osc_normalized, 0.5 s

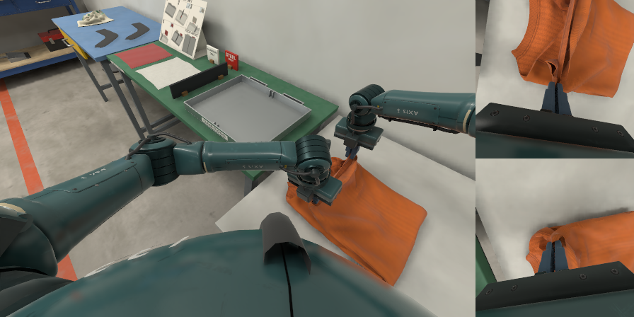R 587 -277 897, 5 -24 -97, -57 -80 17, 4. L 397 -145 905, 14 -31 -94, -57 -80 17, 3. Base. Head 10 50. Camera 105 13 1379, 63 11 -77, 17 -98 0

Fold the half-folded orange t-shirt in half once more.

[0.042, 0.052, -0.201, -0.058, 0.018, 0.004, 0.95, 0.039, 0.060, -0.199, -0.052, 0.035, -0.001, 1.00, 0.000, 0.000, 0.000, 0.000, 0.000]
